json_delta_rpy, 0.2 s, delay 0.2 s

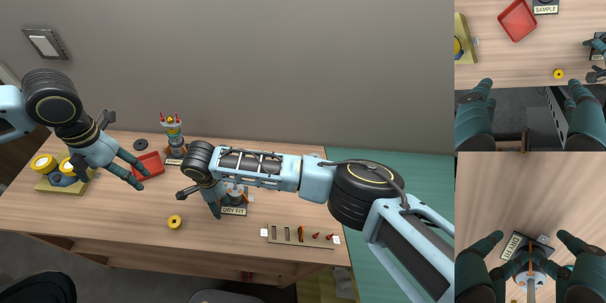R 396 85 891, 9 -13 -99, 84 55 0, 81, tips 18 -49 131, 19 49 131, -19 8 128, -19 -7 128. L 340 311 1059, 0 0 -100, 0 -100 0, 112, tips 19 66 131, 19 -66 131, -19 -66 131, -19 66 131. Base. Camera 127 14 1482, 60 9 -79, 15 -99 0

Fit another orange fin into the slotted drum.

{"right": {"position": {"x": 0.1, "y": -0.3, "z": 0.1}, "grip": 0.55, "thumb": {"thumb_x": 0.0, "thumb_y": 12.2, "thumb_z": 0.0}, "index": {"index_x": 0.0, "index_y": -11.3, "index_z": -0.2}, "middle": {"middle_x": 0.0, "middle_y": 22.6, "middle_z": 11.4}, "ring": {"ring_x": 0.0, "ring_y": -22.4, "ring_z": 11.4}}}
